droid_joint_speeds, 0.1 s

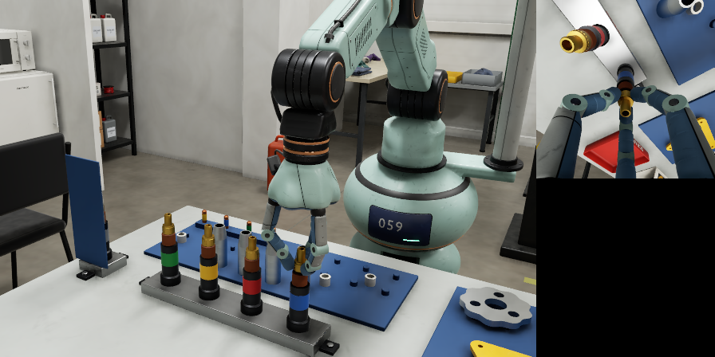R joints 6 43 63 1 67 -114, 617 -64 126, 0 0 -100, -30 95 0, 14, tips 0 -15 147, 13 8 147, -13 8 146. Torso joints 277. Base. Camera 1252 136 469, -88 -35 -32, -37 93 2

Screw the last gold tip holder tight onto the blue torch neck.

[0.01, 0.02, -0.04, 0.01, 0.02, 2.20, 1.00, 0.000, 0.000, 0.000, 0.000, 0.000, 0.000, 0.000, 0.000, 0.000, 0.000, 0.000, 0.000, 0.00]
